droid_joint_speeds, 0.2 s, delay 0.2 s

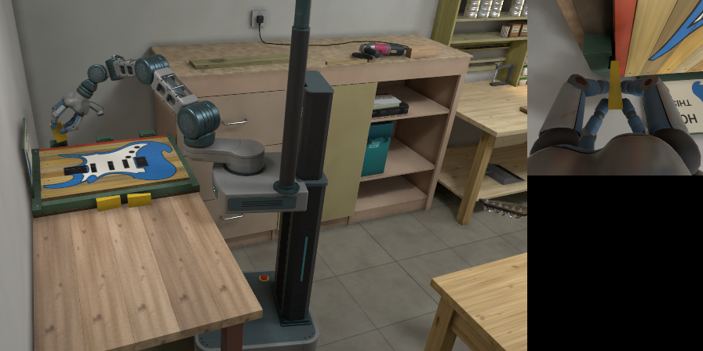R joints 12 36 55 57 -48 37 -65, 753 -316 958, 62 19 -76, 38 78 50, 28, tips 0 -22 156, 22 0 157, 0 25 157, -25 0 157. Torso joints 592. Base. Camera 282 1530 1770, -16 -86 -49, -99 16 6

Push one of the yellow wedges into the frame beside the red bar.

[0.00, -0.01, 0.01, -0.01, 0.00, 0.00, 0.00, 0.92, 0.000, 0.000, 0.000, 0.000, 0.000, 0.000, 0.000, 0.000, 0.000, 0.000, 0.000, 0.000, 0.000, 0.000, 0.000, 0.00]
